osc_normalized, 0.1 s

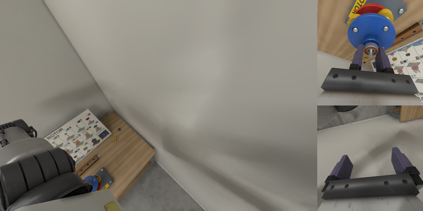R 189 -193 792, 0 0 -100, 0 100 0, 94. L -104 343 169, 21 12 -97, -51 86 0, 31. Base. Camera 213 47 960, 41 37 -83, 67 -74 0

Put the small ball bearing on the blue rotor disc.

[0.000, 0.000, 0.000, 0.000, 0.000, 0.000, -1.00, 0.000, -0.005, -0.002, 0.000, 0.000, 0.000, 0.47, 0.000, 0.000, 0.000]
